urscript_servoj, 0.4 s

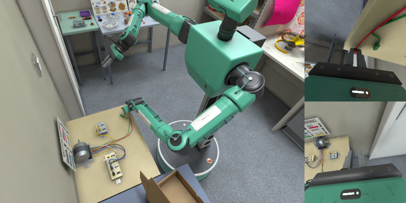R joints 106 74 -113 130 41 -59 -107, 581 -343 319, 76 -1 -64, -1 -100 1, 16. L joints 59 7 -96 85 52 -41 13, 512 -203 27, 17 -60 -78, 96 27 0, 10. Torso joints 719. Base. Camera 750 586 1034, -32 -58 -75, -90 43 5
servoj([1.8584, 1.2938, -1.9669, 2.2775, 0.7171, -1.0335, -1.8710]) # right
rq_move(218) # right
servoj([1.0322, 0.1245, -1.6726, 1.4903, 0.8992, -0.7171, 0.2219]) # left
rq_move(232) # left
set_torso([0.719])
set_base([0.000, 0.000, 0.0000])

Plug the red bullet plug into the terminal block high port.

servoj([1.8551, 1.2943, -1.9685, 2.2768, 0.7123, -1.0308, -1.8688]) # right
servoj([1.1679, 0.1506, -1.7300, 1.5882, 0.9637, -0.8355, 0.1339]) # left
rq_move(255) # left
set_torso([0.721])
